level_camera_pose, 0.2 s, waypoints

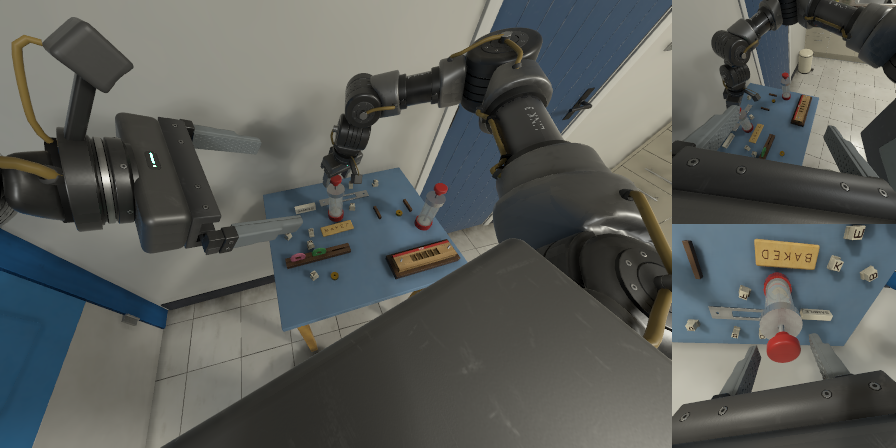R -2 491 552, -20 94 28, -81 0 -59, 64. L -80 180 196, 68 50 54, 48 25 -84, 110. Camera 678, 0 80 60, 100 0 0
R499623388480594528419500441064 L480545299568550554548525416110

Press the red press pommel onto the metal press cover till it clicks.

hold
